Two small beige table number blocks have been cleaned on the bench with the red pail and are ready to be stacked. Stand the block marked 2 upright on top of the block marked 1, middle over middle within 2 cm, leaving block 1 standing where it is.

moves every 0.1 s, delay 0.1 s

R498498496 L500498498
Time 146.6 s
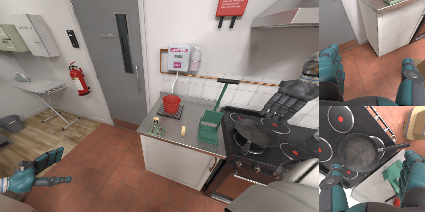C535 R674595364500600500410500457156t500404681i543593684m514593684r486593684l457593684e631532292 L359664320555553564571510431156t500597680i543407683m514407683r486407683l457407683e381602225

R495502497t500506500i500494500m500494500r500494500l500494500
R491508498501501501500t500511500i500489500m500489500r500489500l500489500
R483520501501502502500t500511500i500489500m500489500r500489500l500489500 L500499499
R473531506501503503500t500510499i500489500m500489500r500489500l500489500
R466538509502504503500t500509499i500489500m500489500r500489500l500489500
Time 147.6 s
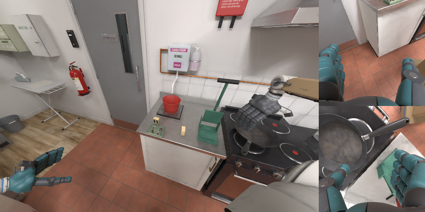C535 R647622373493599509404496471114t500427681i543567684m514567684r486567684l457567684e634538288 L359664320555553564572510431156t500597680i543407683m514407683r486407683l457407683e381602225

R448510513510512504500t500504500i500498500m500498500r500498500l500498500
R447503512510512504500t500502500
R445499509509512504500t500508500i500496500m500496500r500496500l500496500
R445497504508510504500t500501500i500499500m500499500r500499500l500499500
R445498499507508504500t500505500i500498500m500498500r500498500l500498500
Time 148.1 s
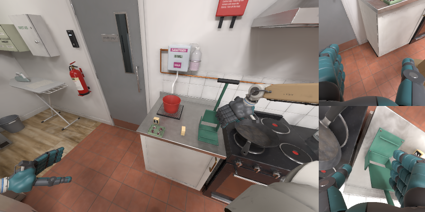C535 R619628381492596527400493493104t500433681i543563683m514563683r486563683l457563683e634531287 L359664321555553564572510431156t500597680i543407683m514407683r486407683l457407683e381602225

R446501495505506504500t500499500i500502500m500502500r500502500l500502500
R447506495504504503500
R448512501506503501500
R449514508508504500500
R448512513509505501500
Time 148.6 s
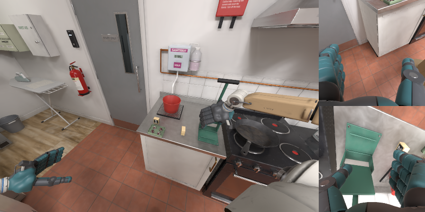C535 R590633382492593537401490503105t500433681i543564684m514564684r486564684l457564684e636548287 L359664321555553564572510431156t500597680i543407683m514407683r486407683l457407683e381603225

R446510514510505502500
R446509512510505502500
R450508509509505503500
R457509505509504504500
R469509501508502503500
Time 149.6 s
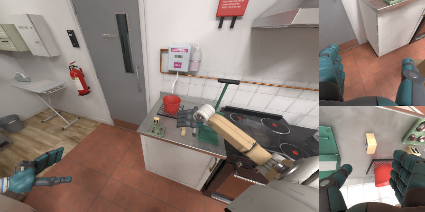C535 R554642390491581558402482510105t500433681i543564683m514564683r486564683l457564683e610605287 L360664320555553564572510431156t500597680i543407683m514407683r486407683l457407683e382603224

Ri500499500m500499500r500499500l500499500
R498505496t500505500i500494500m500494500r500494500l500494500
R495514491t500511500i500488500m500488500r500488500l500488500
R494526492500499500500t500511500i500488500m500488500r500488500l500488500
R494535498t500511500i500488500m500488500r500488500l500488500
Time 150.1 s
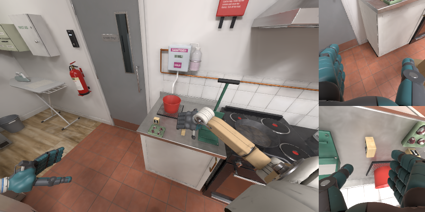C535 R553647389490580559402481510093t500438681i543557684m514557684r486557684l457557684e608608284 L360664321555553564572510431156t500597680i543407683m514407683r486407683l457407683e382603224

R496537505t500511500i500488500m500488500r500488500l500488500
R497533509t500512500i500488500m500488500r500488500l500488500
R498525508t500512500i500488500m500488500r500488500l500488500
R500515505t500512500i500488500m500488500r500488500l500488500
R501506501t500512500i500488500m500488500r500488500l500488500
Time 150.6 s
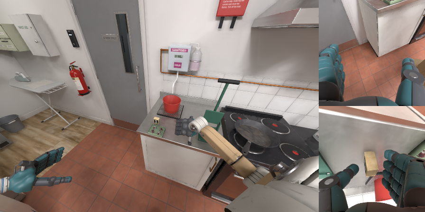C535 R551665392490581558402481510061t500453681i543540684m514540684r486540684l457540684e597618280 L360664321555553564572510431156t500597680i543407683m514407683r486407683l457407683e382603224

R501501500t500512500i500488500m500488500r500488500l500488500
Rt500513500i500488500m500488500r500488500l500488500
Rt500513500i500495500m500495500r500495500l500495500
Rt500513500i500495500m500495500r500495500l500495500
Rt500503499i500498500m500498500r500498500l500498500
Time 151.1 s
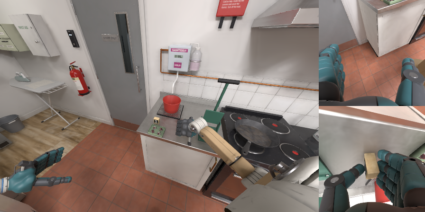C535 R551666393490580559402481509030t500468681i543525684m514525684r486525684l457525684e596618280 L360664320555553564572510431156t500597680i543407683m514407683r486407683l457407683e382603224

Rt500505498i500495499m500495499r500495499l500495499
Rt500509496i500494498m500493498r500493498l500494498
Rt500512495i500493498l500493498
Rt500513495i500493498m500493498r500493498l500493498
hold
R501496498t500513496
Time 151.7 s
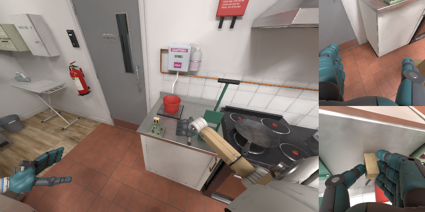C535 R551666393490580559402481509025t500471680i543522683m514522683r486522683l457522683e596618280 L360664320555553564572510431156t500597680i543407683m514407683r486407683l457407683e382603224

hold
hold
hold
R501492499
R499483500
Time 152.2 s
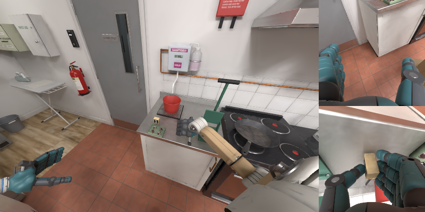C535 R551665392490580559402481510025t500471680i543521683m514521683r486521683l457521683e597618280 L360664320555553564572510431156t500597680i543407683m514407683r486407683l457407683e382603224

R489472506
R478466512500499500500
R468470518500498500500
R461478521500495500500
R459485522500491500500
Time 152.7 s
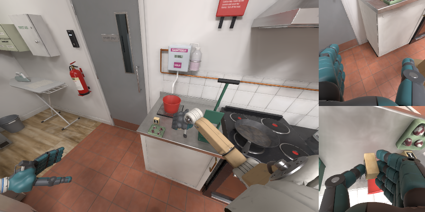C535 R540651399488580559402481507025t500471680i543521683m514521683r486521683l457521683e592617289 L360664321555553564572510431156t500597680i543407683m514407683r486407683l457407683e382603224

R459488522500487499500
R459490522500485499500
R459491523501484500500
R459493523501485500500
R459495523501485500500
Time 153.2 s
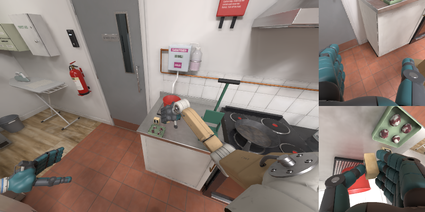C535 R517647412475581554403483482025t500471680i543521683m514521683r486521683l457521683e574614303 L360664320555553564572510431156t500597680i543407683m514407683r486407683l457407683e382603224

R459496523500485500500
R461497522500486500500
R472499516501490500500
R484500508501495501500
R496500502
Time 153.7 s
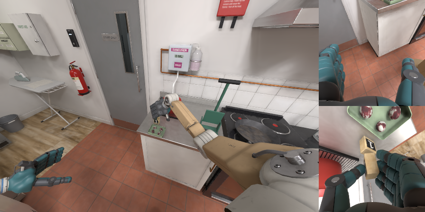C535 R498647423464581546410483460025t500471680i543521683m514521683r486521683l457521683e557606316 L360664320555553564572510431156t500597680i543407683m514407683r486407683l457407683e383603223

hold
hold
hold
R501499500
hold
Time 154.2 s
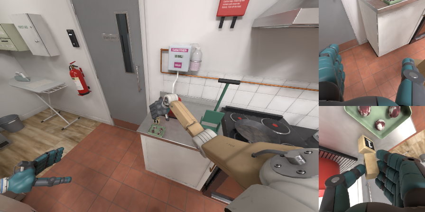C535 R497647424463581546410483459025t500471680i543521683m514521683r486521683l457521683e556605317 L360664320555553564572510431156t500597680i543407683m514407683r486407683l457407683e382603223

R502499498
R503501498 L502497498
R504502498
R503503498
R503503498
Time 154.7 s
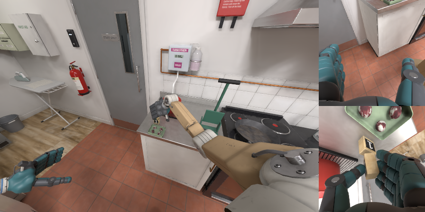C535 R497648423464581546410483459025t500471680i543521683m514521683r486521683l457521683e556605317 L360664320555553564571510431156t500597680i543407683m514407683r486407683l457407683e382603223

R502503499
R502502499501500500500
R501502499
R502503498
R502503498
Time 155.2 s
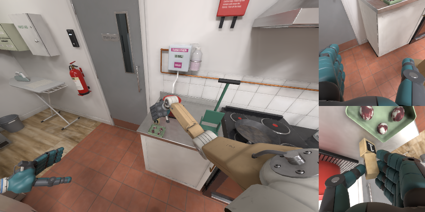C535 R497651423464580547410483459025t500471680i543521683m514521683r486521683l457521683e556606316 L360664320555553564572510431156t500597680i543407683m514407683r486407683l457407683e382603223

R502503498
R501498499
hold
hold
hold
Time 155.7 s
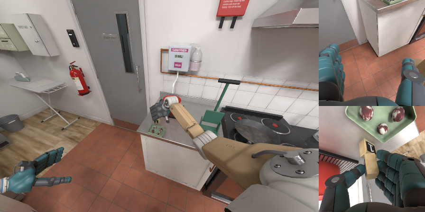C535 R497651423464580547410483459025t500471680i543521683m514521683r486521683l457521683e556606316 L360664320555553564572510431156t500597680i543407683m514407683r486407683l457407683e382603223

L503497498
hold
R502498499500499500500t500506498i500497499m500497499r500497499l500497499
R502498499t500501500i500499500m500499500r500499500l500499500
Rt500499500i500501500m500501500r500501500l500501500
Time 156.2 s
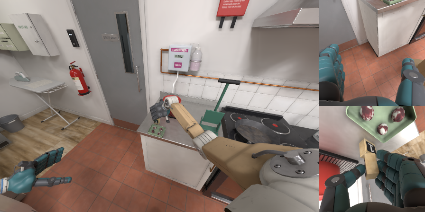C535 R498651423463581547411483458026t500470680i543521683m514521683r486521683l457521683e556606316 L360664320555553564572510431156t500597680i543407683m514407683r486407683l457407683e382603223

Rt500499500i500502500m500502500r500502500l500502500
Rt500498500i500503500m500503500r500503500l500503500
Rt500498500i500503500m500503500r500503500l500503500
Rt500491500i500511500m500511500r500511500l500511500
R502496498t500486500i500516500m500516500r500516500l500516500
R503493497t500482500i500518500m500518500r500518500l500518500
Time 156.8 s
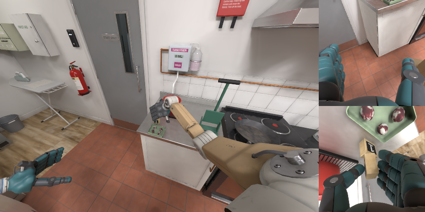C535 R497651423463581547411483458039t500465680i543529684m514529684r486529684l457529684e556606316 L360664320555553564572510431156t500597680i543407683m514407683r486407683l457407683e382603223

R504490496t500480500i500519500m500519500r500519500l500519500
R505482494t500480500i500518500m500518500r500518500l500518500
R508471491t500487500
R510465490t500493500
R510463490
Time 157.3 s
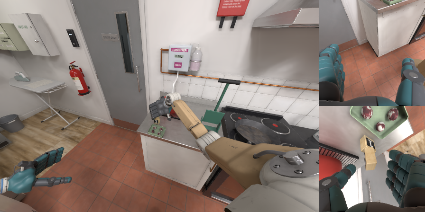C535 R500641420463580547411484458086t500442681i543554684m514554684r486554684l457554684e560606316 L360664320555553564571510431156t500597680i543407683m514407683r486407683l457407683e382603223

R509463490
R508462490
R507468492
R505477495
R504487498
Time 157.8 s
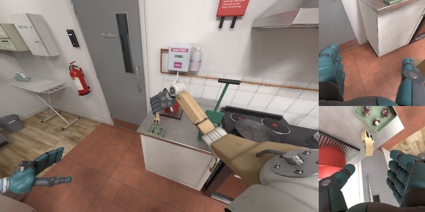C535 R503623415463580547411483458089t500441681i543556684m514556684r486556684l457556684e567603318 L360664320555553564571510431156t500597680i543407683m514407683r486407683l457407683e382603223

hold
R501497499
hold
hold
hold
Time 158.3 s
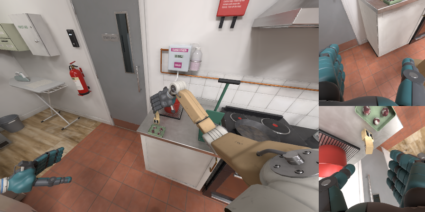C535 R504621415463581547411483458089t500441681i543556684m514556684r486556684l457556684e568602319 L360664320555553564572510431156t500597680i543407683m514407683r486407683l457407683e382603223

hold
hold
hold
hold
hold
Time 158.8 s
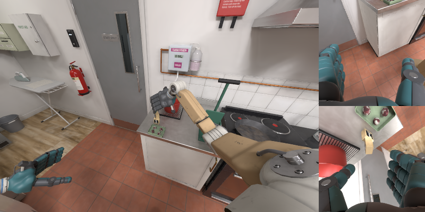C535 R504621415463581547411483458089t500441681i543556684m514556684r486556684l457556684e568602319 L360664320555553564572510431156t500597680i543407683m514407683r486407683l457407683e382603223

done
